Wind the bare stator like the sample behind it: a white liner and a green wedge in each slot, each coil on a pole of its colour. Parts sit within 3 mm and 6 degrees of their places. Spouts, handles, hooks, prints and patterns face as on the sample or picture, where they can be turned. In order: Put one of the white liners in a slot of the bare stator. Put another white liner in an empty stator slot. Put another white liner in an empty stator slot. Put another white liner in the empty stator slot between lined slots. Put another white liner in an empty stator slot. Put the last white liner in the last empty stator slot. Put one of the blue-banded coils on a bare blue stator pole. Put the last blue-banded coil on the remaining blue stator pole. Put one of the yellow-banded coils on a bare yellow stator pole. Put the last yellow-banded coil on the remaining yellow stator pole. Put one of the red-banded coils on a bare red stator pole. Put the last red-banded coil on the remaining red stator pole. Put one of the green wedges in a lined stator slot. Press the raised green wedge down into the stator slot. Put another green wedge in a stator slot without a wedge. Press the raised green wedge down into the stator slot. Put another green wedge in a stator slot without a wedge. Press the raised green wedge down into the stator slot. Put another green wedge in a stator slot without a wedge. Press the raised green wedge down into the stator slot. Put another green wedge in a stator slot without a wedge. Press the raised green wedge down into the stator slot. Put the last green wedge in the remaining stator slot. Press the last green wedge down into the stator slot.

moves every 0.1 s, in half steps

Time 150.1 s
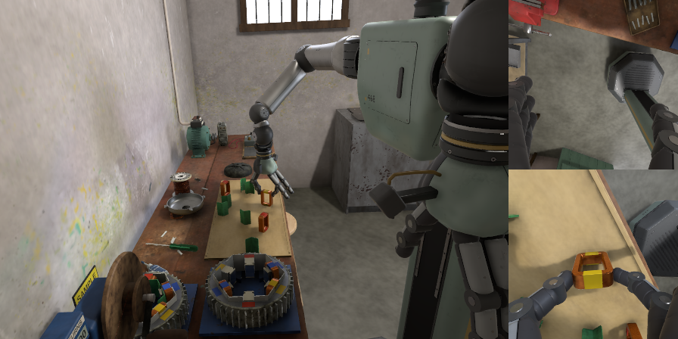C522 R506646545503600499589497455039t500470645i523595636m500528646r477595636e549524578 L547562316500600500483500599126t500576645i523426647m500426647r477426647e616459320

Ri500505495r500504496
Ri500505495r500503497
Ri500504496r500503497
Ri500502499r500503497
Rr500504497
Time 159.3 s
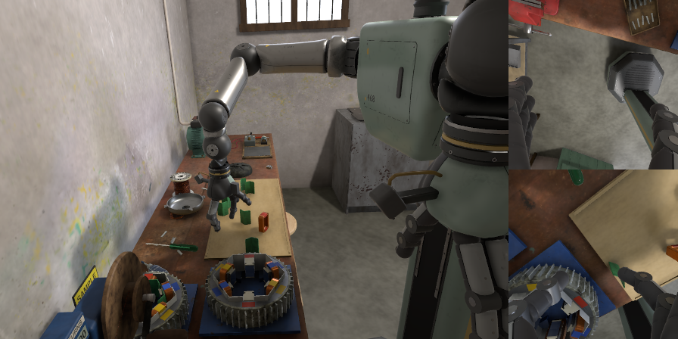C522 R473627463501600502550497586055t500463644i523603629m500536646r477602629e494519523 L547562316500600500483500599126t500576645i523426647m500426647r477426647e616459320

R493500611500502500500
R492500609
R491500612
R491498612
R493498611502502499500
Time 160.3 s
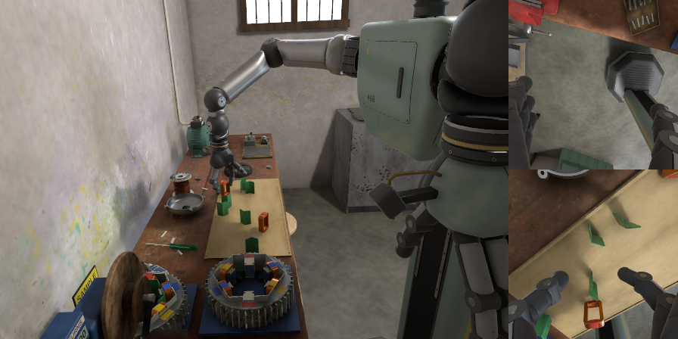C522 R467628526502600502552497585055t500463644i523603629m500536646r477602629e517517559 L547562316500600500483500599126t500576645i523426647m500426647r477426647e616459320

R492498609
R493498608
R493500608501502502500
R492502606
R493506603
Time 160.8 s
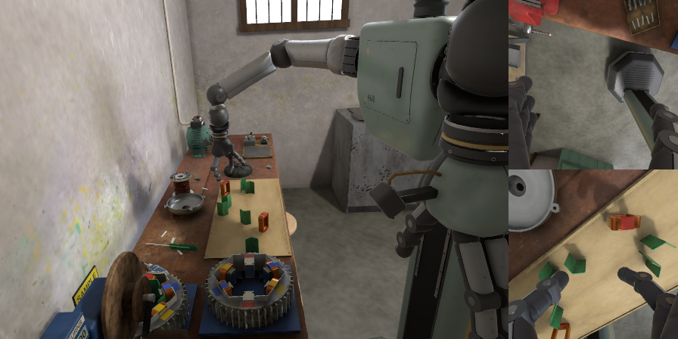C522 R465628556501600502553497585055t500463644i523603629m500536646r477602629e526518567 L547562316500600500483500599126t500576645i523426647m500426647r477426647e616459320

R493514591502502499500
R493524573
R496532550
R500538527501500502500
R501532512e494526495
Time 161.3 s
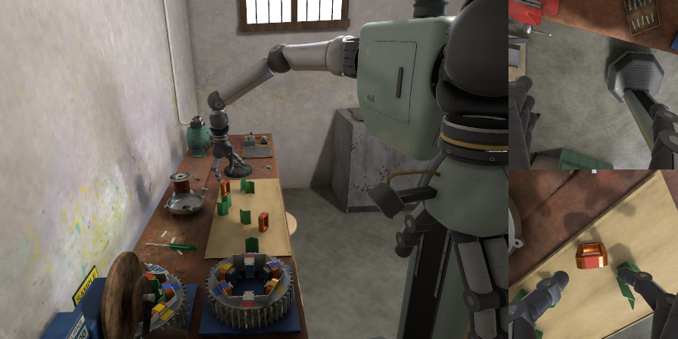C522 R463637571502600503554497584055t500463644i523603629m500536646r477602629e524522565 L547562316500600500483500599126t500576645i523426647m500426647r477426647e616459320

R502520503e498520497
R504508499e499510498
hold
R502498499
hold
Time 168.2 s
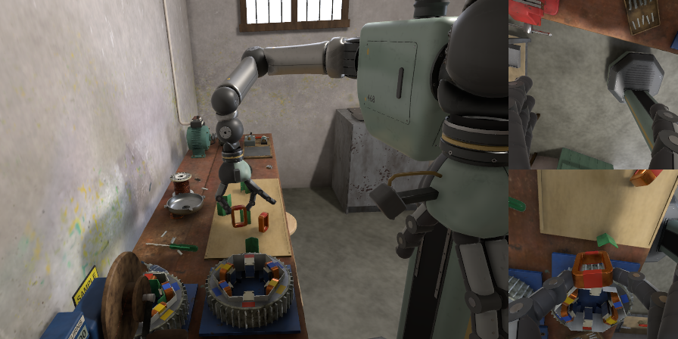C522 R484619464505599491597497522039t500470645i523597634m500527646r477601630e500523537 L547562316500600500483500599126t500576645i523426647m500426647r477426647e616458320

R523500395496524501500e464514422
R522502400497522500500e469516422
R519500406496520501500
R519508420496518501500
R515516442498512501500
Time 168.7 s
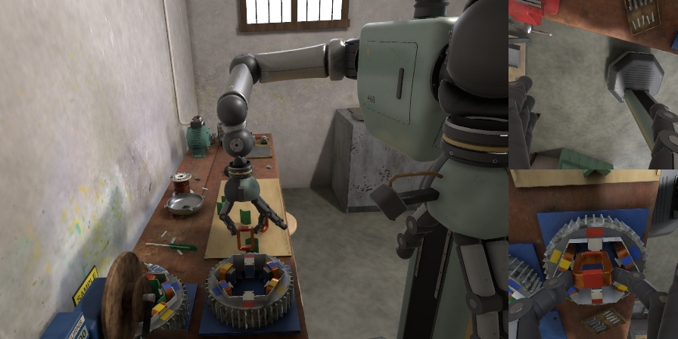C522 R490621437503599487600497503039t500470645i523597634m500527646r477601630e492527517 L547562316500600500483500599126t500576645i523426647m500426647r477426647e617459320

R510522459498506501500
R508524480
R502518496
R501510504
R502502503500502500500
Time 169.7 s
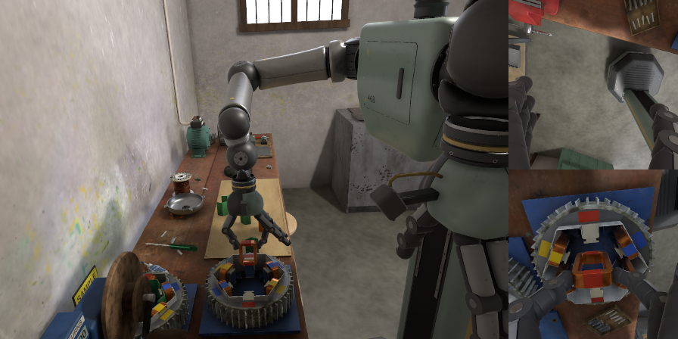C522 R491626431502599487600498499039t500470645i523597634m500527646r477602630e491531511 L547562316500600500483500599126t500576645i523426647m500426647r477426647e617459320

hold
hold
hold
R502510503497498500500
R502522503
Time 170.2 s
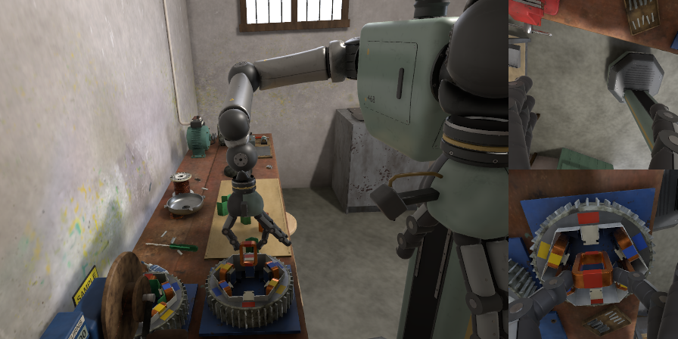C522 R491628432503599486600497500039t500470645i523597634m500527646r477602630e492532511 L547562316500600500483500599126t500576645i523426647m500426647r477426647e616459320

R502536503
R502544503
R502548503
R501546504
R502540503
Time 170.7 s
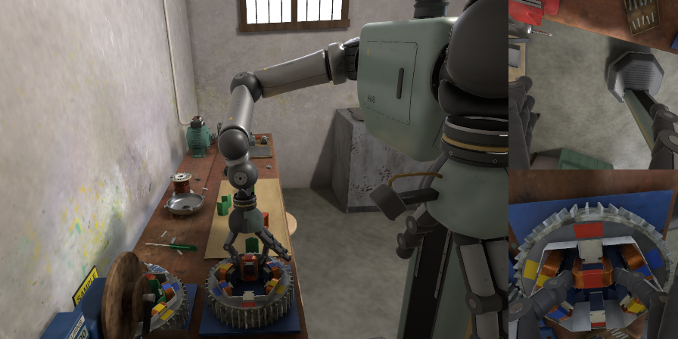C522 R491640432503599486600497500039t500470645i523597634m500527646r477602630e493539511 L547562316500600500483500599126t500576645i523426647m500426647r477426647e616459320

R502528503
R501516502
R502508503
R503504508504498502500
R504504512508500501500i500503497r500503497
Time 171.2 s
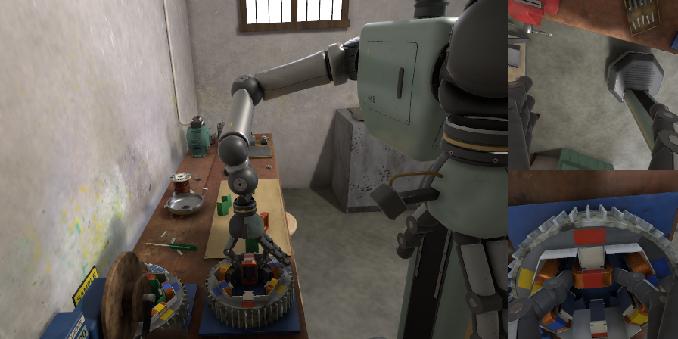C522 R491643433502599487600498500039t500470645i523597634m500527646r477602630e493541510 L547562316500600500483500599126t500576645i523426647m500426647r477426647e616459320

R505504514513500501500e493490470
R503504515516500501500
R504504519516500501500t500513497i500504497
R504502519511500502500i500504497m500483495r500503497
R501500519
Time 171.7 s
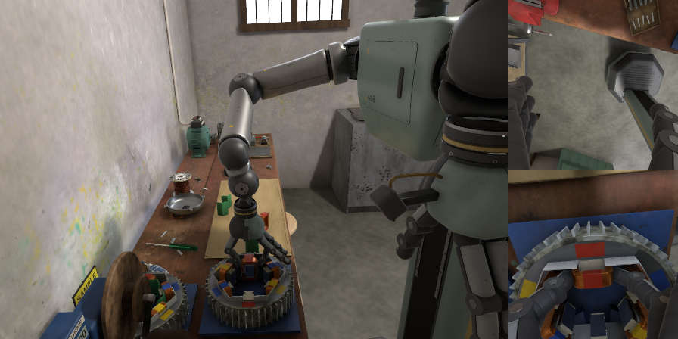C522 R491644436502600498600498500040t500470645i523597634m500527646r477602630e492539504 L547562316500600500483500599126t500576645i523426647m500426647r477426647e616459320

R503500518503500500500
R502500513
hold
hold
hold
Rt500510498i500502498m500487497
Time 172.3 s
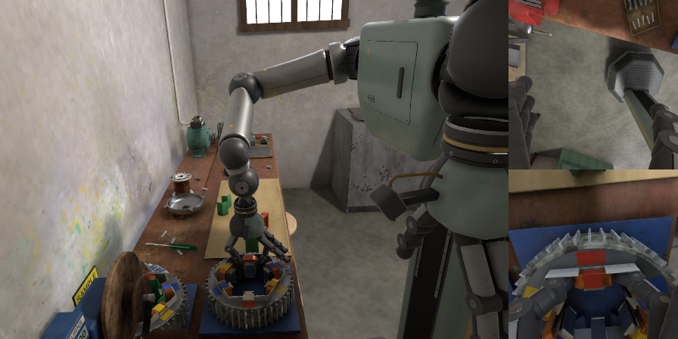C522 R491644438502600499600498500040t500470645i523599632m500528646r477603629e492539505 L547562316500600500483500599126t500576645i523426647m500426647r477426647e616459320

Rt500503499i500501499m500495499r500501499
R501500502t500499500i500499500m500501500r500501500
R501498502
Rt500499500i500501499m500501500
R503496500t500499500m500501500r500499501
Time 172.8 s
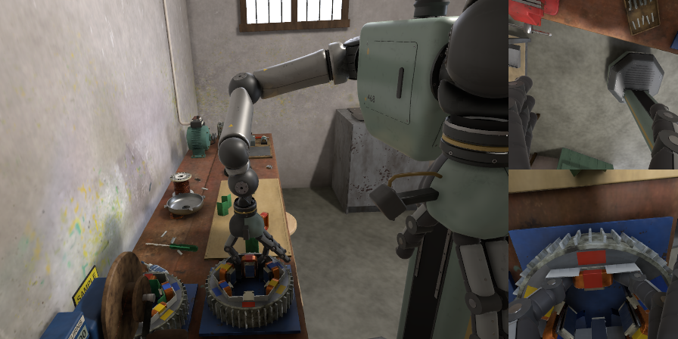C522 R491644438502600499600498500043t500468645i523595636m500529646r477603629e492539504 L547562316500600500483500599126t500576645i523426647m500426647r477426647e616459320

R503488500t500497500m500503500r500498502
R502476503t500495500i500505496m500507500r500499501
R502462506500496500500t500495500r500501499
R504450512500490500500t500497500m500504500
R505446528500478500500i500504496m500501500r500501499
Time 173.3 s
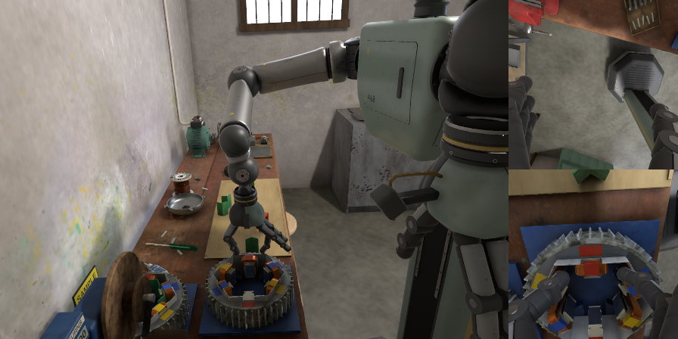C522 R492635440502600499600498506054t500463645i523599632m500535646r477602629e491535507 L547562316500600500483500599126t500576645i523426647m500426647r477426647e616459320

R508450546500470500500i500503497
R511464561500466500500i500503497
R512476572500464500500
R513488577500464500500
R514494578502464499500
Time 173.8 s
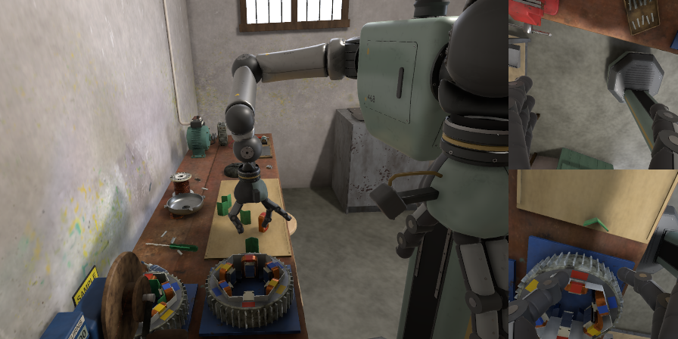C522 R494628458502600500593498538054t500463645i523599632m500535646r477602629e494527523 L547562316500600500483500599126t500576645i523426647m500426647r477426647e616459320

R514498578502464499500
R514500578502464499500e526484565
R514500578502464499500e530484562
R514498578500464500500e536488565
R515500580500464500500e542488569
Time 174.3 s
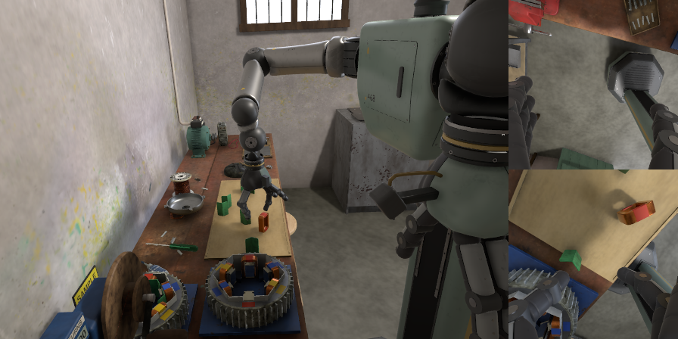C522 R498628479502600501574498567054t500463645i523599632m500535646r477602629e502523541 L547562316500600500483500599126t500576645i523426647m500426647r477426647e616459320

R517504579502464499500e543494563
R513508574502466499500e543500557
R513514570500468500500e546500553
R510520559500470500500
R509528543502474499500
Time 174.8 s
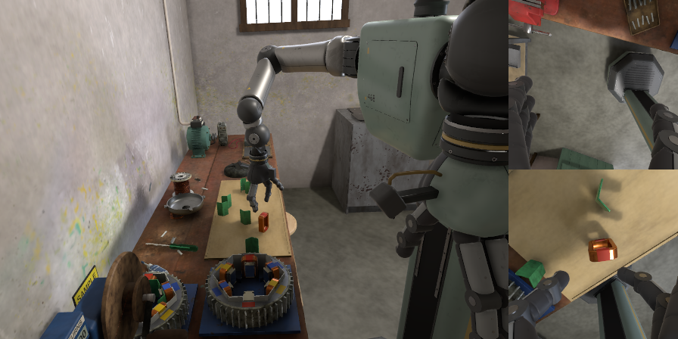C522 R501631495502600502553498585054t500463645i523599632m500535646r477602629e514523557 L547562316500600500483500599126t500576645i523426647m500426647r477426647e616459320

R507532527502478499500
R503530515500484500500
R503524505
R501518502
hold
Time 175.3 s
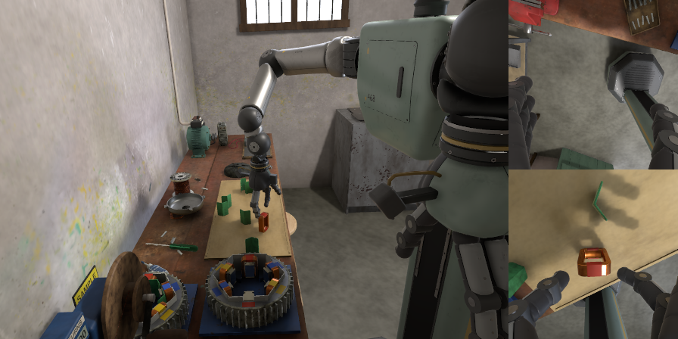C522 R501638499502600502543497590054t500463645i523599632m500535646r477602629e516526558 L547562316500600500483500599126t500576645i523426647m500426647r477426647e616459320

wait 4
R502500499
hold
hold
hold
R504504502501502502500
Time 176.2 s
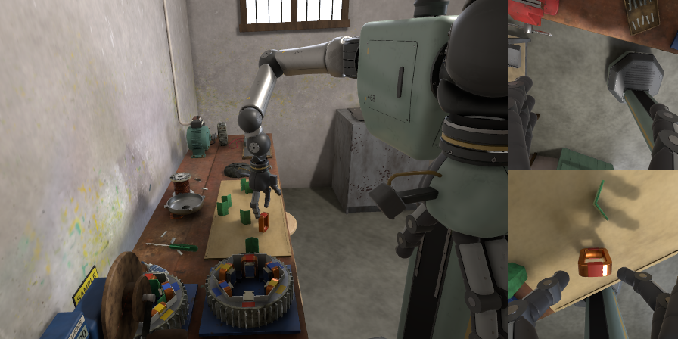C522 R501639499502600502543497590054t500463645i523599632m500535646r477602629e516526557 L547562316500600500483500599126t500576645i523426647m500426647r477426647e616459320

R506510501501506502500
R506518501500508500500
R503524505500506500500
R502522503
R503514500
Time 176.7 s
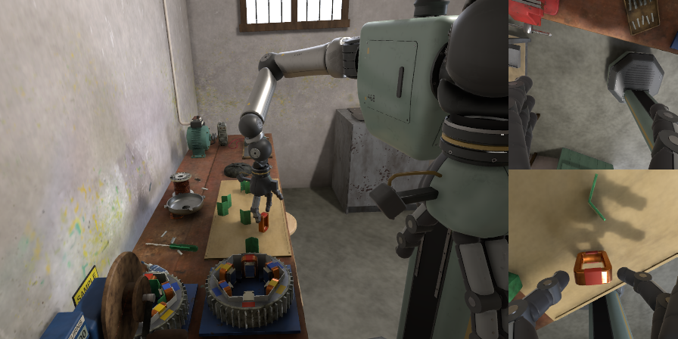C522 R502643500502600503547497588054t500463645i523599632m500535646r477602629e515529557 L547562316500600500483500599126t500576645i523426647m500426647r477426647e616459320

R503506500
hold
hold
R501500502t500502500m500499500
R501502502t500505500m500495500
hold
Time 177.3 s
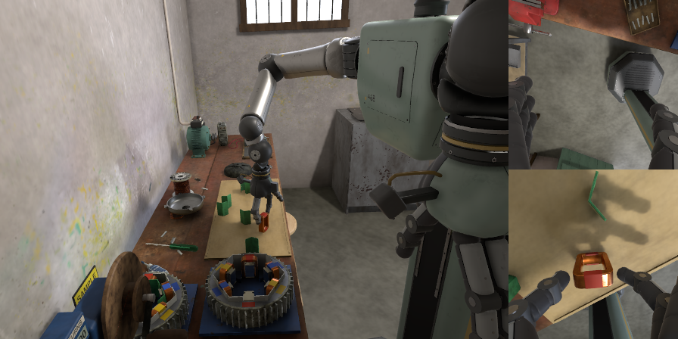C522 R502645500502600503547497588052t500465645i523599632m500534646r477602629e515530556 L547562316500600500483500599126t500576645i523426647m500426647r477426647e616459320

Rt500505500m500495500
R502500499t500505500m500495500
Rt500505500m500495500
Rt500501500m500499500
Rt500506499i500502498m500490498r500498502
R501500502t500512497i500499501m500481495r500494505
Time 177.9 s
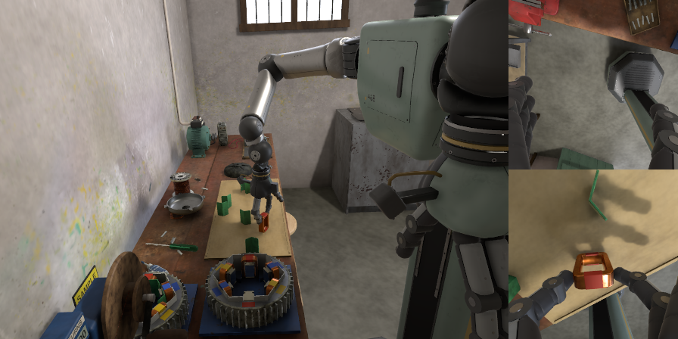C522 R502645499501600503547497588042t500469645i523599632m500529647r477602629e515530556 L547562316500600500483500599126t500576645i523426647m500426647r477426647e616459320

Rt500516495i500496504m500475491
Ri500494505m500476492r500494505
Rt500517495i500494505m500475492r500494505
Ri500503497r500507494
Ri500503497r500506495
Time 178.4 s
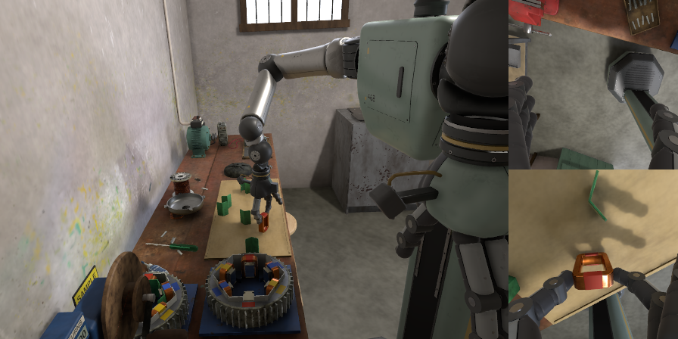C522 R502645500502600503547497588039t500470645i523593637m500528646r477596635e515530556 L547562316500600500483500599126t500576645i523426647m500426647r477426647e616459320

Ri500503497r500505496
Ri500504497r500504496
Ri500504497
Rr500503497
Ri500503497r500503497
hold
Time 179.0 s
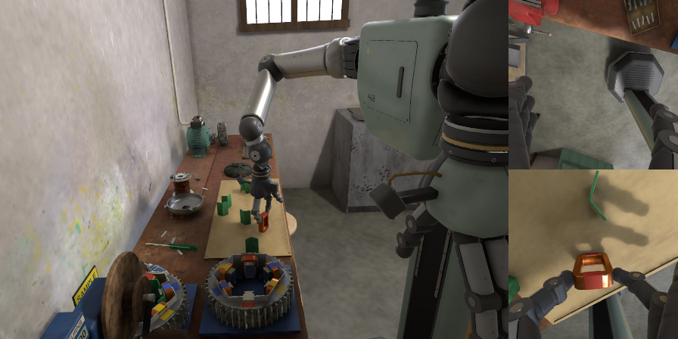C522 R502645500501600503547497588039t500470645i523595636m500528646r477602630e515530556 L547562316500600500483500599126t500576645i523426647m500426647r477426647e616459320

hold
hold
R503490500
R503480500
R500468500
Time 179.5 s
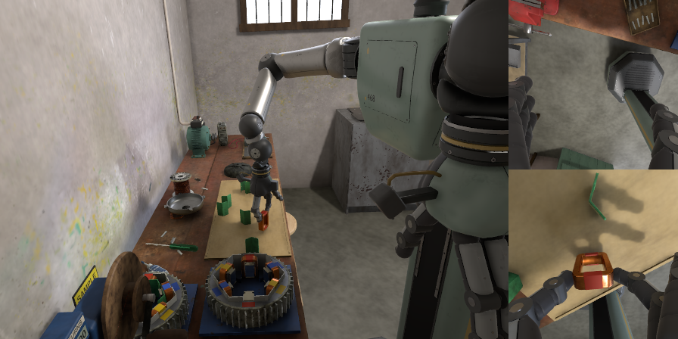C522 R502643500501600503547497588039t500470645i523593637m500528646r477601630e515529557 L547562316500600500483500599126t500576645i523426647m500426647r477426647e616459320

R503456500
R503438500
R501426494500502500500
R497422472501514502500e485464489
R494426447502524503500e460466462
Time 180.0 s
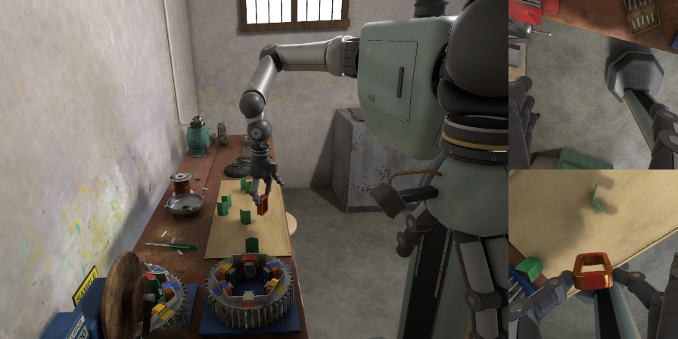C522 R502625496500600503553497585039t500470645i523593637m500528646r477601630e516522558 L547562317500600500483500599126t500576645i523426647m500426647r477426647e616459320

R492446420503532505500e434470429 Le496500501
R490470399502534503500e421468399
R488486390504536502500e420478380
R488494393505536504500e431480372
R489498392503536505500e443478369
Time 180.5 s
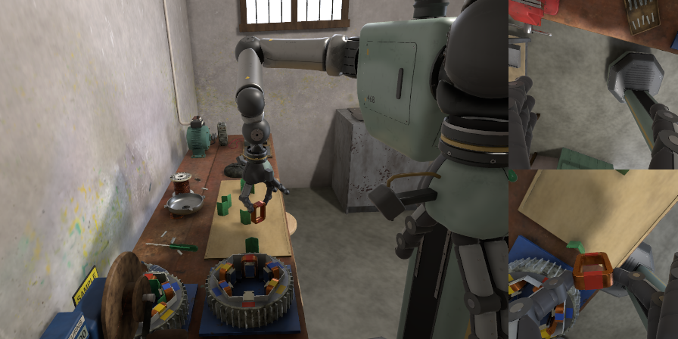C522 R498619468499600508577496563039t500470645i523593637m500528646r477601630e497515531 L547562316501600500483500599126t500576645i523426647m500426647r477426647e616459320

R489498392502536503500e458490375
R490500394503536500500e470490376
R489498392504536502500e480486372
R488496393502536503500e493482373
R489498395504536502500e502488376
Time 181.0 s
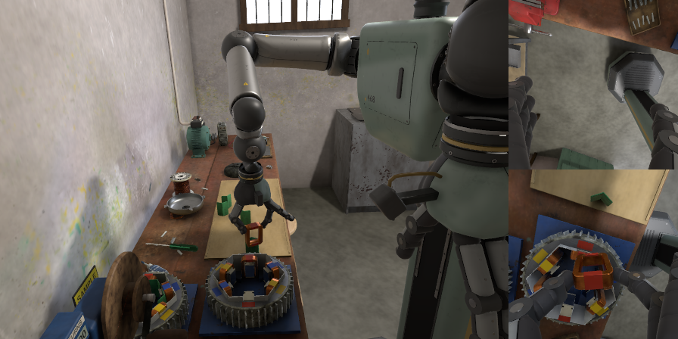C522 R495619439501599512594496533039t500470645i523593637m500528646r477601630e490510496 L547562316500600500483500599126t500576645i523426647m500426647r477426647e616459320

R487498399504534502500e507502392
R489500402503534500500e515506394
R492504413503530500500e521502399
R491510425501524502500e523510415
R494516443501520502500
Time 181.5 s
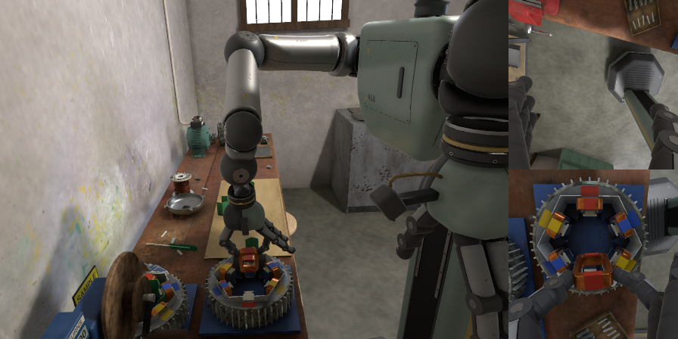C522 R492621414504599515600495506039t500470645i523593637m500528646r477601630e494511468 L547562316500600500483500599126t500576645i523426647m500426647r477426647e616458320

R498522462501514502500
R500522483501508502500
R500516497
R501508504
hold
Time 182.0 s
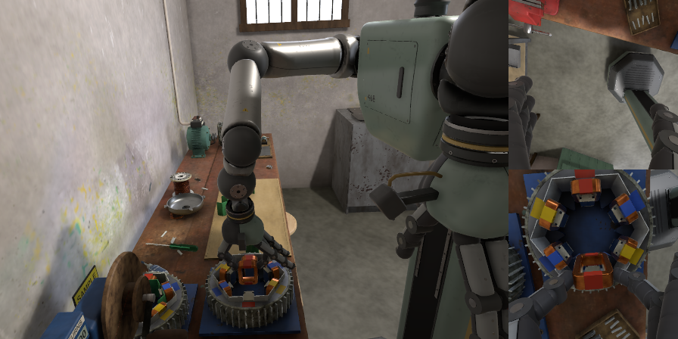C522 R491626410504599516600496500039t500470645i523593637m500528646r477601630e496516462 L547562316500600500483500599126t500576645i523426647m500426647r477426647e616458320

hold
hold
R501510502
R501524502499498498500
R502536503
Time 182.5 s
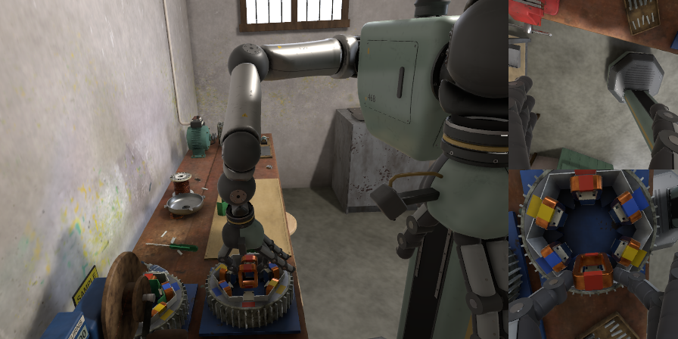C522 R491630410505599516600495501039t500470645i523593637m500528646r477601630e496518461 L547562316500600500483500599126t500576645i523426647m500426647r477426647e616458320

R501544502
R503548500
R503548500
R501540502
R501528502
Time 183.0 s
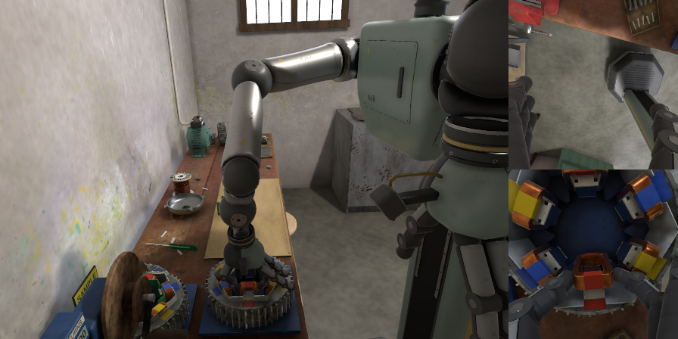C522 R491642410505599516600495501039t500470645i523593637m500528646r477601630e498527459 L547562316500600500483500599126t500576645i523426647m500426647r477426647e616458320

R501516502
R503506500498500501500
R503502498494500502500
R501502494490500500500
R501502492487500499500i500504497r500503497
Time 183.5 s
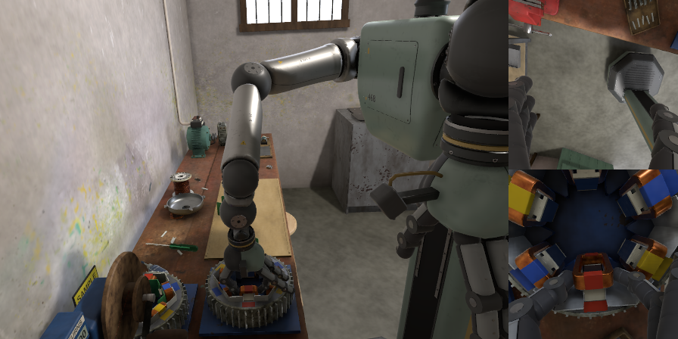C522 R491644409505599512600495502039t500471644i523593637m500528646r477601630e497529460 L547562316500600500483500599126t500576645i523426647m500426647r477426647e616458320

R503502490486500500500
R502500489486500500500
R502498486488500501500
R503500488i500503497
R503500488497500500500i500503497
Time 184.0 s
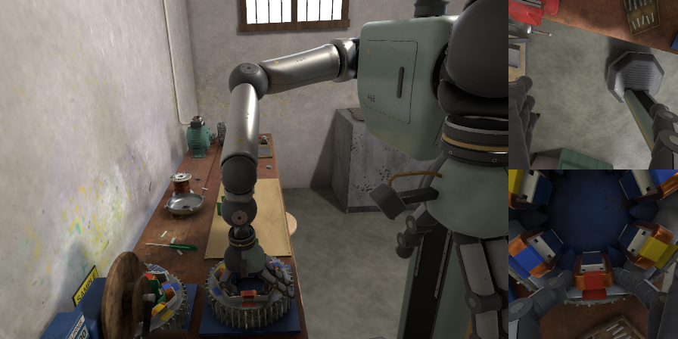C522 R491644405504600502600496502039t500471644i523595636m500528646r477602630e496529465 L547562316500600500483500599126t500576645i523426647m500426647r477426647e616458320

R501498492
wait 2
Rt500512497i500503498m500481495
Rt500504499i500501499m500493499r500501499
Rt500499500i500501500m500501500r500501500
hold
